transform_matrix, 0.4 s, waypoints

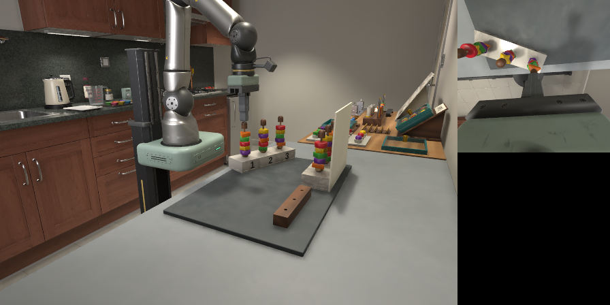R 381 -121 172, 0 0 -100, -3 -100 0, 0. Base. Camera 761 -892 314, -47 84 -28, 87 49 -2
matrix: 1.000 -0.028 0.005 0.381 -0.028 -1.000 -0.002 -0.121 0.005 0.002 -1.000 0.172; gripper: 0.000
base: 0.000 0.000 0.000

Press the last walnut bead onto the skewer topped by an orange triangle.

matrix: 1.000 -0.028 0.005 0.382 -0.028 -1.000 -0.002 -0.121 0.005 0.002 -1.000 0.174; gripper: 0.030
